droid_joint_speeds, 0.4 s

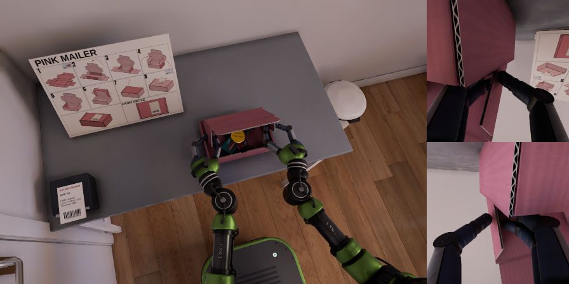R joints -21 -13 101 -90 -43 -9, 585 -115 860, 94 30 -13, -32 94 -12, 13, tips 0 -17 144, 12 15 146, -12 13 146. L joints -20 -10 101 -77 -41 -23, 607 101 852, 91 -34 -24, 36 93 8, 0, tips 0 7 143, 12 -8 147, -12 -6 145. Torso joints 563. Base. Camera 269 222 1770, 32 -14 -94, -27 -96 5

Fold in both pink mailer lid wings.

[-0.02, -0.42, 0.37, -0.05, -0.02, 0.07, 0.76, 0.000, -0.017, 0.001, 0.000, 0.023, 0.001, 0.000, 0.026, 0.000, 0.00, 0.00, 0.00, 0.01, -0.01, -0.02, 1.00, 0.000, 0.000, 0.000, 0.000, 0.003, -0.003, 0.000, 0.000, 0.000, 0.000, 0.000, 0.000, 0.000]
